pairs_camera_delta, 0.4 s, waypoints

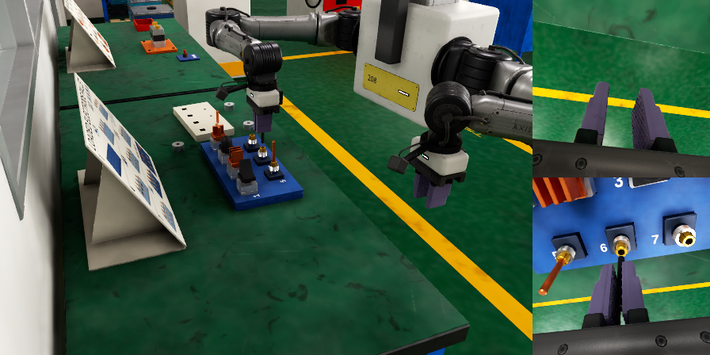R -9 -129 1218, 0 87 50, -36 -47 81, 7. L 303 33 894, 0 86 51, -35 -48 80, 27. Base. Camera 630, 0 -86 -51

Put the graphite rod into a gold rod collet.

R: position x=+0 y=+10 z=+6 grip=-7 | L: position x=+0 y=+0 z=+0 | base forward=+0 left=+0 turn_left=+0.0
